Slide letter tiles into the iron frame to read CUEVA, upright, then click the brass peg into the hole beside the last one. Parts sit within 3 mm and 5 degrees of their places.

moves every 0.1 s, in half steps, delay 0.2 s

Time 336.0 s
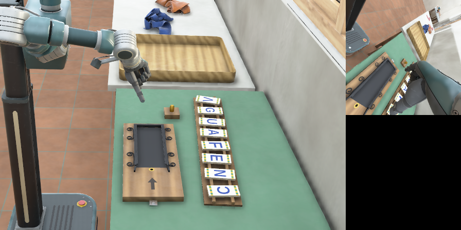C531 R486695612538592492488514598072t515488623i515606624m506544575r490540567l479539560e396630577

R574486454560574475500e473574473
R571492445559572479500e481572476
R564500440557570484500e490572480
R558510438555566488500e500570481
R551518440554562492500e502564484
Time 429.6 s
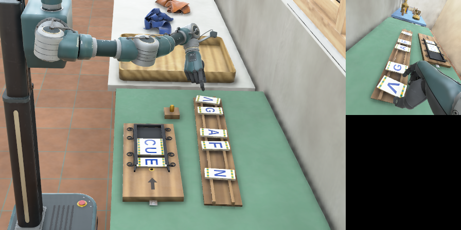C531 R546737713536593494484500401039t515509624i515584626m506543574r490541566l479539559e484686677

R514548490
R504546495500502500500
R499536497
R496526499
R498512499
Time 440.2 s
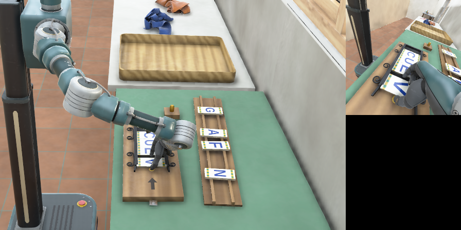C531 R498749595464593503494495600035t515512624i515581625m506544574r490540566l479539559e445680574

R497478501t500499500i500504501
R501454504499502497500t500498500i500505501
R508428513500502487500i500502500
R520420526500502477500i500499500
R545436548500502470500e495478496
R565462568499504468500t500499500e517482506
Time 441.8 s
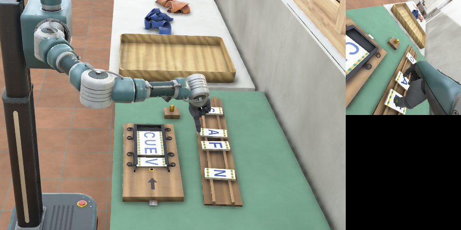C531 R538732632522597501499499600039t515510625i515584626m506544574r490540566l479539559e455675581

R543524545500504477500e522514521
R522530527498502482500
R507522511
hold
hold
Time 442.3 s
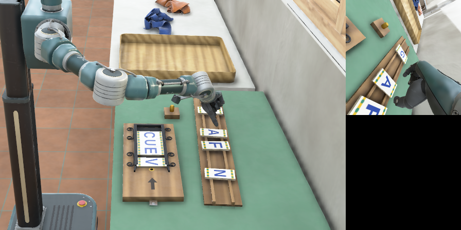C531 R552736645542591500502500600039t515510625i515584626m506544574r490540566l479539559e463677587

hold
R496512505
R494526506500502500500
R491538507
R492542506500502500500
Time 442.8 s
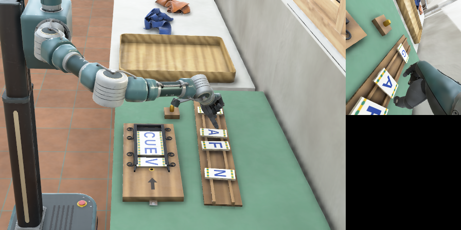C531 R553739646544590499502500600039t515510625i515584626m506544574r490540566l479539559e463678587

R494540504
R497536503500502500500
R497528503
R497520503
R497510501
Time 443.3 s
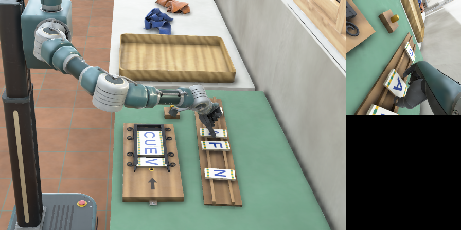C531 R552750647544590498504500600039t515510625i515584626m506544574r490540566l479539559e463683588

hold
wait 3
Rt500502500i500498500
Rt500508500i500493500
Rt500506500i500493500
Rt501504500i501497500m500500499
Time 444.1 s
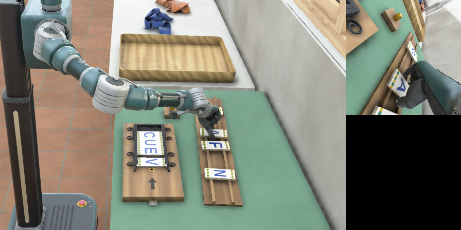C531 R552752647544590498504500600037t515511625i515583626m506544574r490540566l479539559e463685588

Rt501509499i501492499m500500497r500500497l500500498
Rt501515498i502486498
R497496503i501487498m500500497r500500497l501500497
R497480503t500515497i501485497m500500497r500500497
R497462501m500500497r500500497l501501498e498478495
R496440499m500500497r500500497l500500498
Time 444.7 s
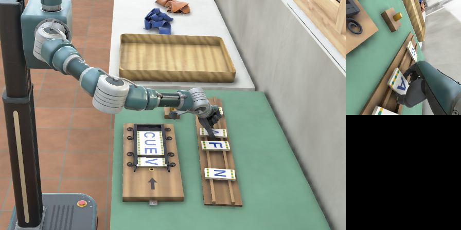C531 R552752647544590498504500600028t515517624i515577626m506544571r490540563l479539557e463685588

R490430492t501515498m500500497r500500497l500500498
R471432468500498500500
R453446441m500500497r500501498l500501498
R437468420500496500500
R433486414
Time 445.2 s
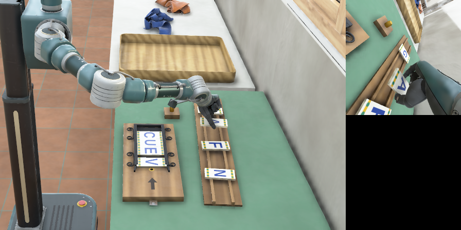C531 R550738644544590499503500600028t515517624i515577625m506544566r490540559l479540554e460678584

R430500411m500501498r499501499l500501498e421496455
R430502411499496502500e421490459
R430500411
R430500411499496502500r500501499
R430498411
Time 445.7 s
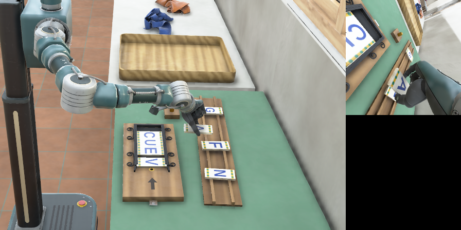C531 R533734622545589500501500600029t515517624i515577625m506545563r490541557l478541551e440676572

R428502410500498500500
R430500411500496500500
R430500411
R431500409499498502500
R430504411499498502500
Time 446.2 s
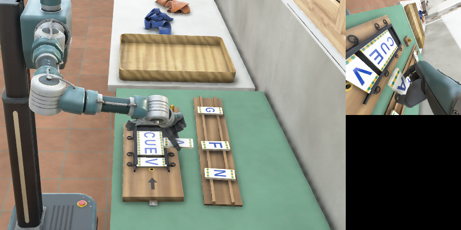C531 R517734601545589501498500600029t515517624i515577625m506545563r490542556l478541551e419675565

R437520422499496502500
R448538437
R467552461499498502500
R483556481
R493548495
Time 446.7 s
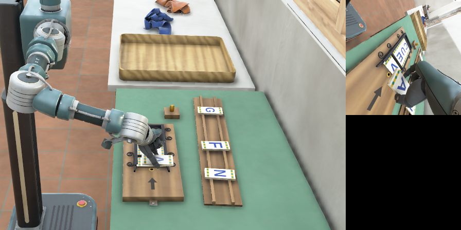C531 R501737579545589502495500600029t515517624i515577625m506545563r490542556l478541551e406673564

R496534501498500499500
R497514503
R497504503
hold
hold
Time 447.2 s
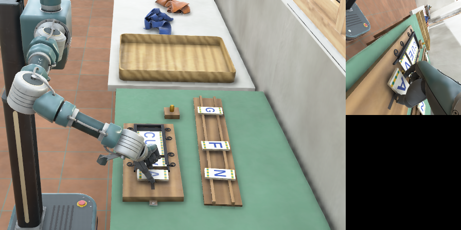C531 R498749574545589502495500600029t515517624i515577625m506545563r490542556l478541551e408673564

Rt500512498i501489499r500501500
R499500504t500504500i500496500
Rt500499500i500501500r500499500
Rt500498500i500501500r500499500
R496498511502500501500t500498500i500502500
R497498520t500498500i500502500
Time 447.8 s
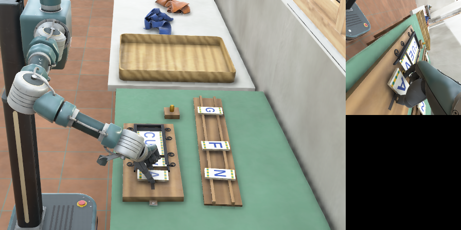C531 R498749575545590502495500600031t515516625i514578625m506545563r490542556l478541551e408673564

R495496532508500501500t500497500i500502500
R497494539515500501500
R495494545519500500500
R496494547519500500500
R496492547517500500500
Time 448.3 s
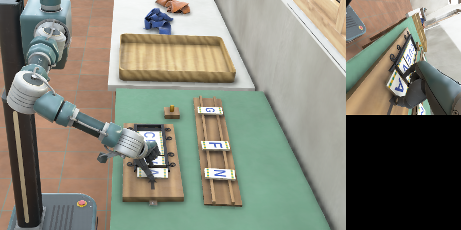C531 R497748581544590509495493600036t515511625i515580625m506545563r490542556l478541551e408673564

R496494545517500500500i500502500
R496496541
R495498537
R496498528t501503500
R496498522t501504500
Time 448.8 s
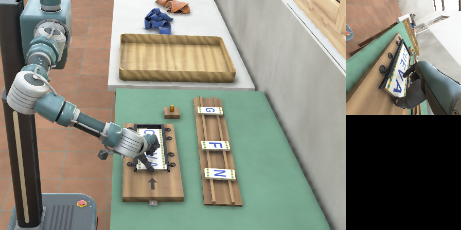C531 R497747591544588520495481598039t514509625i515581625m506545563r490542556l478541551e408673564

R498498516
R498498512t501504500
R497498508t501504500
hold
Rt501506500
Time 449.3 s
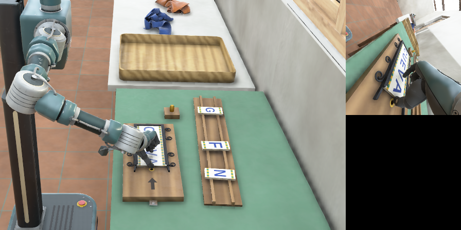C531 R496747596544588519495481598038t515510625i515581625m506545563r490542556l478541551e408673564

hold
R499496504t500502500i500497500m500499512r500498510l501498509
R499478504t500501500i500495500
R498456506500502500500t501500500i500495500
R500432513499516504500t501505500i501497500m500500502r500501502
R503422527497532509500t500511499i501492499m500500498r500501498l500500498
R511430559495544513500t499501500i500499500m499500500r500501500l500499500e470494500
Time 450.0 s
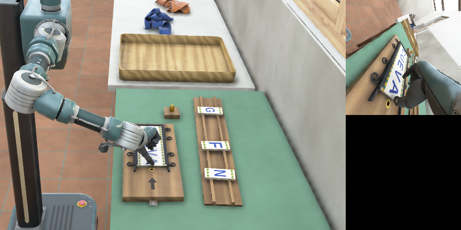C531 R496743597544588519495481598035t515510625i515577625m506544574r490540566l479539559e406673564

R519450590497548514500t500503500m500500501r500500501l500500501e493494502
R521470601500546513500t500501500l500500501
R518488593502540513500
R518496587502536511500
R516498584502536511500
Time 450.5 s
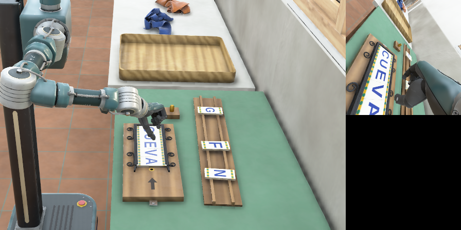C531 R499729612537593502531486594027t515517624i515575625m506544574r490540566l479539560e402670564

R516496586503536510500
R516496586503536510500
R518498593504540512500
R522496604506546513500e608554526
R527496616508550513500e631566545
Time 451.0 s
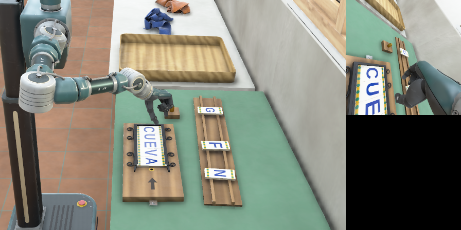C531 R503729633526596493560490580026t515518624i515575625m506544574r490540566l479539560e416674565

R526498622512554515500e643566568
R528494625512556513500
R524496623512554513500
R521500614511550510500
R516508597512544508500
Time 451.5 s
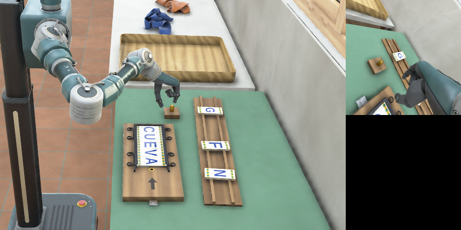C531 R509729658511599492586495550026t515518624i515575625m506544574r490540566l479539560e450689579

R510520572509534505500e557526573
R506528543507526505500
R501524520506516502500
R499512508
hold
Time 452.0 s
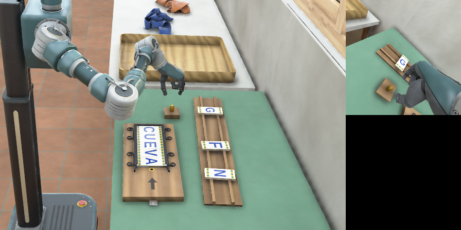C531 R514732683500600499599500512026t515518624i515575625m506544574r490540566l479539560e471698601

hold
hold
R497514501
R497528503t500505500i500495500m500500499r500500499
R497540503t500502500i500498500m499500500
R497542503t500502500i500497500
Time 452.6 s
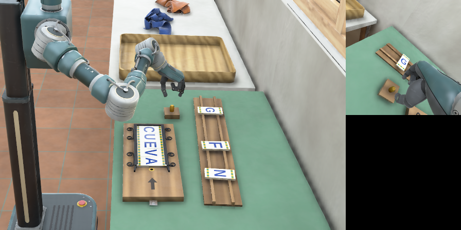C531 R514735684500600500600500509026t515518624i515575625m506544574r490540566l479539560e471699602

R497542501t500508499i501492499m500500499r500500499l500500499
R497538501t500501500i500498500m501500500r500500501l501500500
R497530501t500506499i500494499m500500499r500500499l500500499
R497520503t500497501i500504501m500500501r500500501l500500501
R499510504
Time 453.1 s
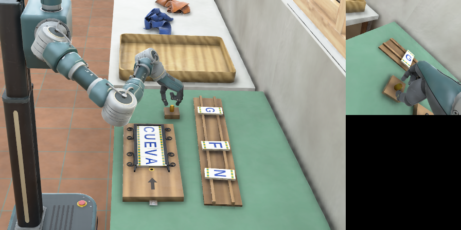C531 R514745684500600500600500509016t515525624i516568625m506543573r490540565l479539559e469704602

Ri500504500
hold
R497498501
hold
hold
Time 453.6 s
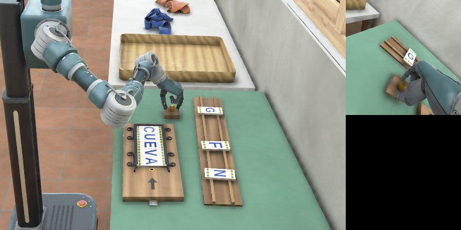C531 R514748684500600500600500509020t515522625i516572625m506543574r490540566l479539560e468706602

R498500499
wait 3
R497498501t500505499i500499500
R498498499t500507499i500497500
Rt500506500
Ri500497500
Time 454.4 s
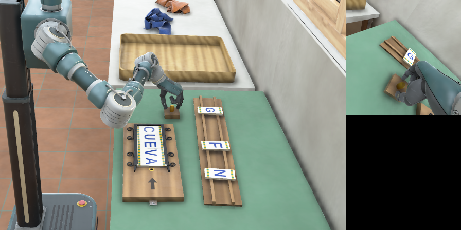C531 R514748684500600500600500509018t515524624i516571625m506543574r490540566l479539560e468706602

Rt500503500i500497500
Rt499504500i499496500
hold
Rt500504500i500496500
Rt500504500i500496500
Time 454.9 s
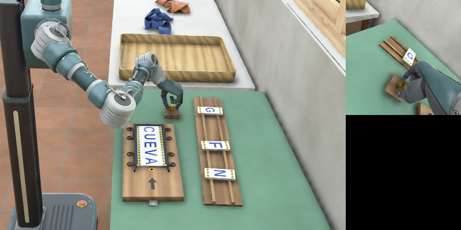C531 R514748684500600500600500509009t515531624i515566625m506543574r490540566l479539560e468706602

Rt500504500i500496500
Rt500501500i500499500
R499498502t501508498i501493498m500500499r500500499l500500499
R499486502t502515494i503486495m500500497r500500497l501500497
R497468501t502520492i503481493
R497448501m500500497r500500497l501501497e511472500
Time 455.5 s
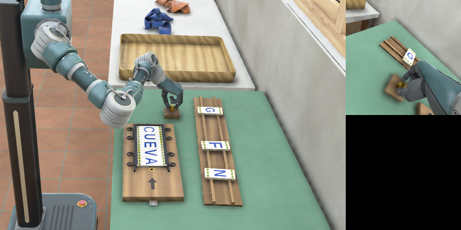C531 R514748684500600500600500509005t515533625i515564626m506543574r490540566l479539560e468706602

R495434496i503481493m500500497r500500497l501500497e512462496
R493430472m500500497r500500497
R487436440m500500497r500500497l500500498
R483460411
R480484395m500500497r500500497l500500498
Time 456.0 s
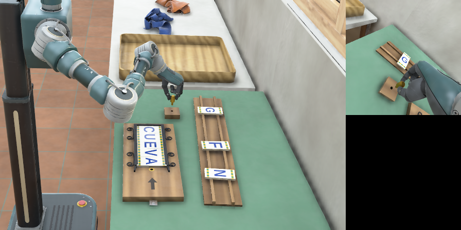C531 R514736682500600500600500509003t515535624i516562625m506544569r491540561l480539555e469699600

R479500386
R479500386499500502500m500500497r499501498l500501498
R479500386
R478500388
R479500386m500501498r500501499l500501499
